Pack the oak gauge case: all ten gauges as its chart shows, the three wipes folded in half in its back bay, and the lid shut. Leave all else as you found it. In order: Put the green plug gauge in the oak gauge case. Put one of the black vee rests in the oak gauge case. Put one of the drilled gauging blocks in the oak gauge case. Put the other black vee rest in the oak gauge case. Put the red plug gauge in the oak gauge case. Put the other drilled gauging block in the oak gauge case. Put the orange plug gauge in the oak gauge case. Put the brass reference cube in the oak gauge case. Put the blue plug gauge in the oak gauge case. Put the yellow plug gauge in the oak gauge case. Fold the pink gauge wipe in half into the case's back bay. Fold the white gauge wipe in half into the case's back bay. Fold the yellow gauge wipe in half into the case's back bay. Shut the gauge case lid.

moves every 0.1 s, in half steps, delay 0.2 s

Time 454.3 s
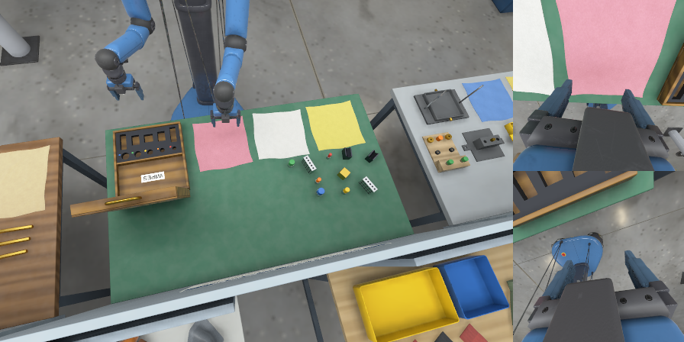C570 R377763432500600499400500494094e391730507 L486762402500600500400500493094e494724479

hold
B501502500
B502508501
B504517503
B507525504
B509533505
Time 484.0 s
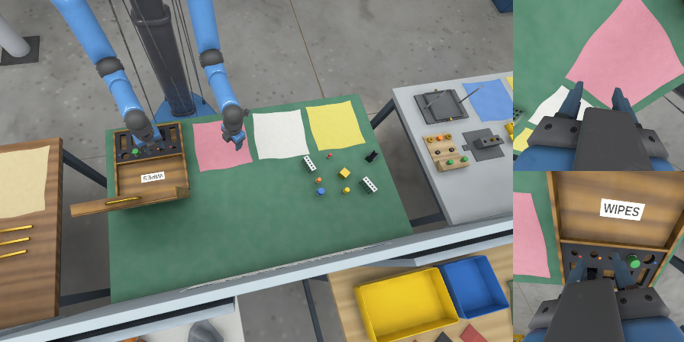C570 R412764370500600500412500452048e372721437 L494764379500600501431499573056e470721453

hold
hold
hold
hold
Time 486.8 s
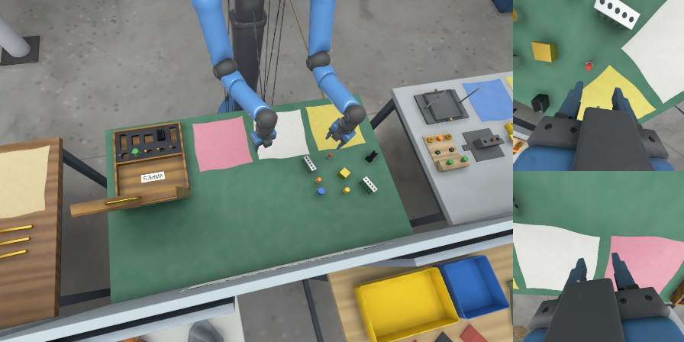C570 R528763376500600500412500453048e485721442 L610764384500600500431500573056e583721458

B507550500
B506546500
B506542500
B506537499
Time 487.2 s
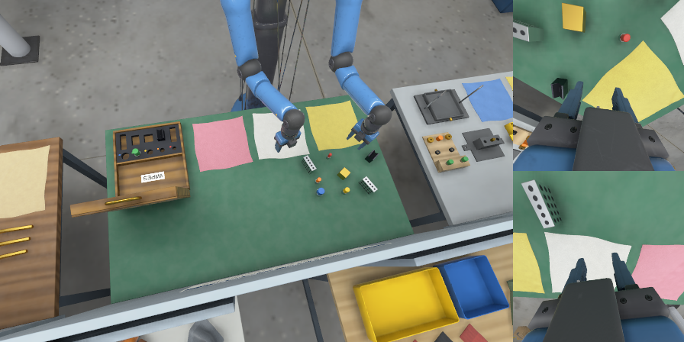C570 R552764377500600500412500453048e509721444 L634764385500600501432499573056e607721459

B505531499
B504525500
B503519500
B502513500
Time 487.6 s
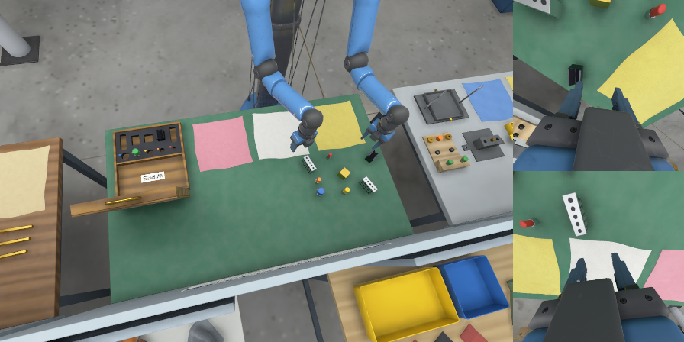C570 R567764377500600500412500453048e526721444 L650764386500600500432499573056e624721460

B501507500
hold
hold
hold
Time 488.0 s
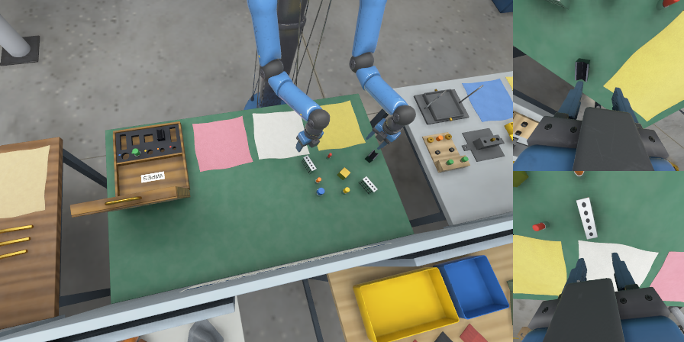C570 R572764377500600500412500453048e532721445 L654764386500600500432499573056e630721460

hold
hold
hold
R508504492 L506506494
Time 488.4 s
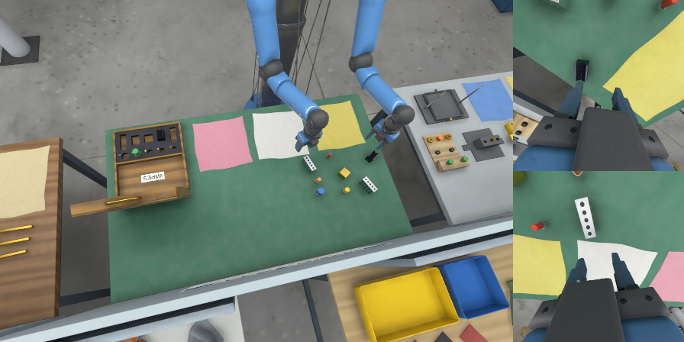C570 R571764377500600500412500453048e532721445 L654764386500600500432500573056e630721460

R514510480 L510514486500498500500
R526518464500498500500 L520526474
R536526450 L526536466500496500500
R538532448 L524540468
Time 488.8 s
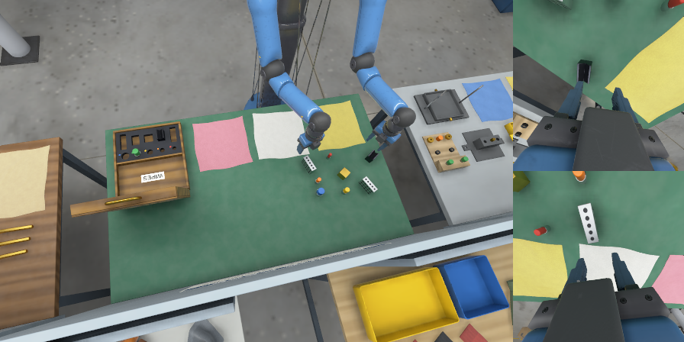C570 R574765375500600500412500453048e533720443 L656766384500600501431499572056e631720459

R534534456498498500500 L520542476498498500500
R522538472 L512540486
R510540488 L504538496
R502540496 L500536500
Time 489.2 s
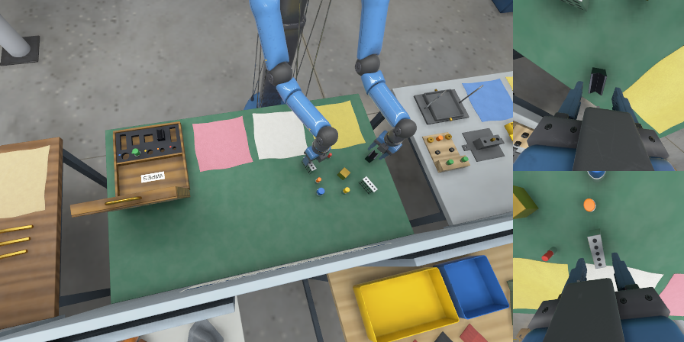C570 R582773364499600500413500451048e540713433 L661776377499600501430499571056e634716453

R500540500 L498534502
R500530500 L498524502
R500518500 L500516500
L500508500
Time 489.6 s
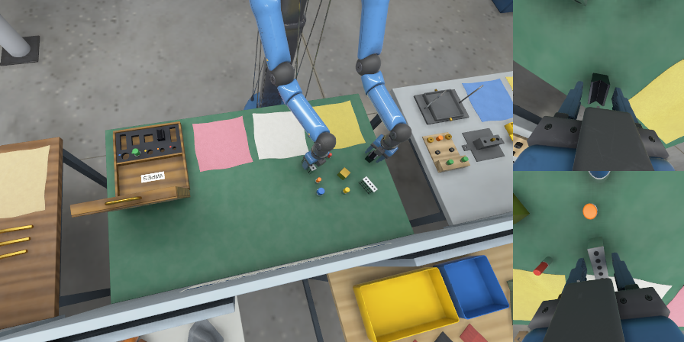C570 R582782363499600500413500451048e541711431 L661783377500600500430500571056e635715452

hold
hold
hold
R500500500
